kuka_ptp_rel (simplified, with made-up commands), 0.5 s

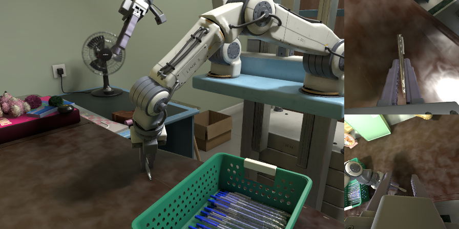R joints 10 -1 118 35 30 -18, 733 -191 311, 63 19 -76, -17 -92 -37, 40. L joints -16 62 67 30 62 59, 760 -61 15, -22 -39 -89, -86 51 0, 10. Torso joints 611. Camera 1161 473 387, -64 -69 -33, -73 69 -2

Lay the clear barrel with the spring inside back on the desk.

L: PTP_REL {A1 0.06, A2 -0.37, A3 0.01, A4 -0.05, A5 0.38, A6 0.08}
L: GRIP(25.5)
